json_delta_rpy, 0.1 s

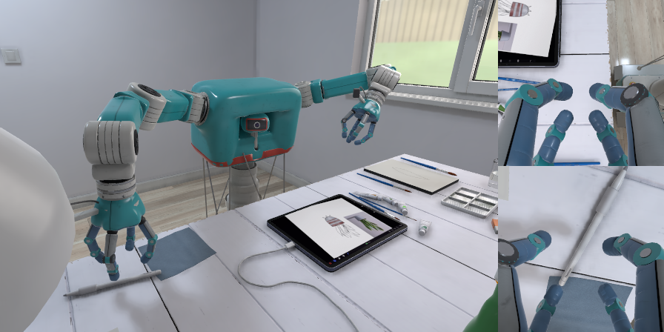R 557 -623 59, -1 -6 -100, -86 50 -2, 66, tips 0 -45 123, 35 0 123, 0 34 123, -36 0 123. L 495 78 158, 0 -61 -79, -72 -55 43, 27, tips 0 20 123, 20 0 123, 0 -20 123, -21 0 123. Camera 1047 -682 403, -77 53 -36, 56 83 0

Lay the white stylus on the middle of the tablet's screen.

{"right": {"position": {"x": -0.7, "y": -2.5, "z": -2.1}, "rotation": {"roll": 0.1, "pitch": 0.3, "yaw": -2.0}, "grip": 0.36, "thumb": {"thumb_x": 0.0, "thumb_y": 5.8, "thumb_z": 0.0}, "index": {"index_x": -3.5, "index_y": 0.0, "index_z": 0.0}, "middle": {"middle_x": 0.0, "middle_y": -3.4, "middle_z": 0.0}, "ring": {"ring_x": 4.4, "ring_y": 0.0, "ring_z": 0.0}}}
